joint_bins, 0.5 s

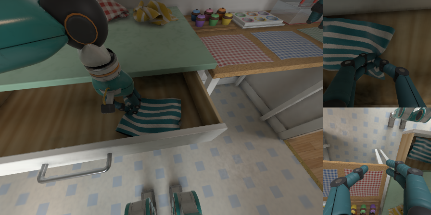R joints 59 92 -55 113 98 -79 -64, 383 -373 954, 0 9 -100, -17 98 8, 40, tips 0 -29 145, 12 28 147, -12 28 147. L joints 50 31 -62 99 51 -89 -26, 376 71 735, 1 -2 -100, 10 100 -2, 0, tips 0 2 144, 12 -11 146, -12 -11 145. Torso joints 487. Base. Head -9 57. Camera 177 -10 1030, 54 -8 -84, -15 -99 0

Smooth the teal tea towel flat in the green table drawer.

128 128 128 128 128 128 128 82 128 128 128 128 128 128 128 128 128 136 127 133 137 135 115 135 0 128 128 128 128 128 128 128 128 128 128 128 128 128 128 128
